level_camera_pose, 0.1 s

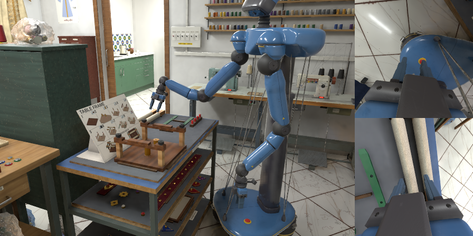R -174 562 1974, -33 93 -16, -88 -25 40, 52. L 367 979 1385, 0 100 0, -12 0 99, 38. Base. Camera 1436, 0 30 95, 100 0 0
R456640743467593484412475540052 L592745596500600500488500599038 B500500500

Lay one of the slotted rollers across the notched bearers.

R456642744466593484411474538052
